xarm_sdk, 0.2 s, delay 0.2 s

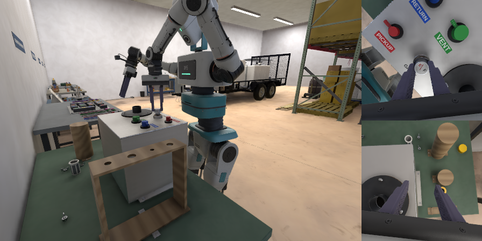R 469 -220 391, 37 2 -93, -1 -100 -2, 62. L 334 42 342, 0 0 -100, 94 -33 0, 32. Base. Camera 576 847 522, -40 -87 -28, -91 42 -2
right.set_servo_cartesian([469.1, -219.7, 391.0, -178.8, -22.0, -0.7])
right.set_gripper_position(409)
left.set_servo_cartesian([333.8, 42.2, 341.7, 179.9, -0.1, 70.9])
left.set_gripper_position(210)
base.move(0.0, 0.0, 0.0)

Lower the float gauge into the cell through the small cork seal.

right.set_servo_cartesian([469.0, -219.6, 391.1, -178.8, -21.9, -0.7])
left.set_servo_cartesian([334.0, 42.1, 327.4, 179.9, 0.0, 70.9])
left.set_gripper_position(2)
